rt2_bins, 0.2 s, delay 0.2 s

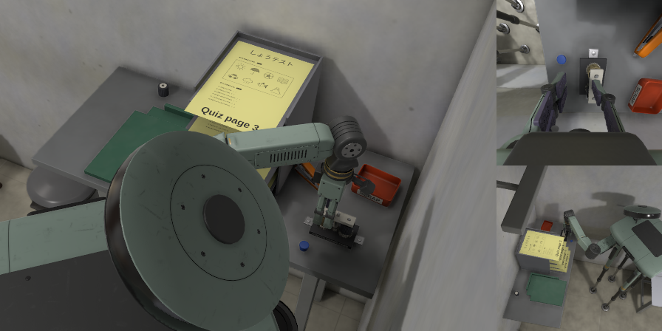R 522 324 911, -1 0 -100, 66 75 -1, 44. Base. Camera 43 -373 1982, 24 62 -75, 95 -31 5

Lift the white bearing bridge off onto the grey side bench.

0 132 129 113 128 128 128 161 128 128 128
